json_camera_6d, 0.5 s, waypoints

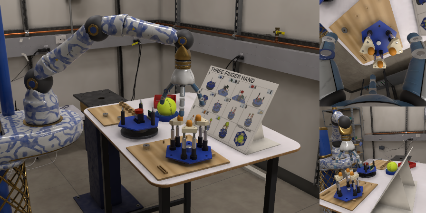R 84 -1 1460, -1 95 31, 83 18 -53, 142, tips 0 -90 143, 77 44 143, -77 44 143. Base. Camera 650, -1 -95 -31
{"arm": {"position": [0.084, -0.001, 1.460], "rotation": [0.557, -0.254, 0.791, 0.831, 0.178, -0.527], "gripper": 0.142, "thumb": [0.000, -0.090, 0.143], "index": [0.077, 0.044, 0.143], "middle": [-0.077, 0.044, 0.143]}, "base": [0.000, 0.000, 0.000]}

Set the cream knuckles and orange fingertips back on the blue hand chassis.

{"arm": {"position": [0.111, 0.006, 1.427], "rotation": [0.557, -0.254, 0.791, 0.830, 0.169, -0.531], "gripper": 0.142, "thumb": [0.000, -0.089, 0.142], "index": [0.077, 0.044, 0.143], "middle": [-0.076, 0.044, 0.143]}, "base": [0.000, 0.000, 0.000]}
